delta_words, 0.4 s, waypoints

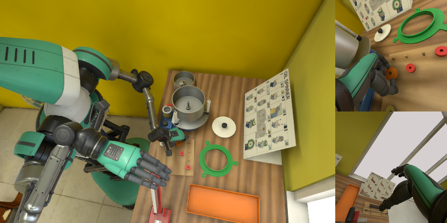R -92 558 148, 46 87 -19, 80 -50 -33, 96, tips 15 -12 123, 21 106 124, 4 106 125, -13 107 122, -28 104 102. L -27 1108 431, 0 100 0, -91 0 -42, 20, tips 17 -22 106, 17 -70 108, 6 -44 67, -10 -40 60, -21 -40 54. Base. Camera 1129, -7 86 50, 100 8 0

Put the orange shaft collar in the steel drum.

R right 0 L up 6 cw 1 close 15t500497499i500504498m500499498r500499499l500499499 B500500500
